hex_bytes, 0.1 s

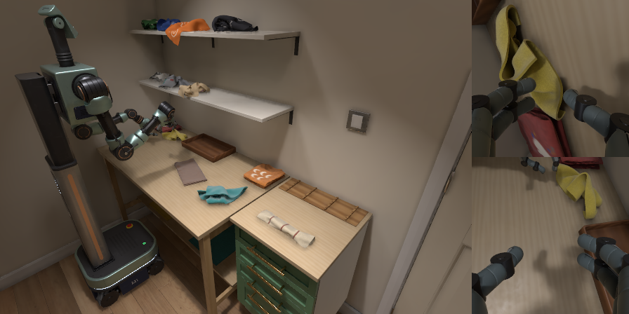R -450 615 1523, -25 74 62, 81 -18 55, 59, tips 0 -39 146, 12 37 147, -12 37 147. L -592 737 1770, 58 74 35, -72 66 -20, 30, tips 0 23 145, 12 -23 146, -12 -24 146. Base. Camera 816, -1 48 88, 100 3 0

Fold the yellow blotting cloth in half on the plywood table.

8008008008008008008798008008008008008008008008008427ED881883804856C9E8008288188008008008007F880D800800800
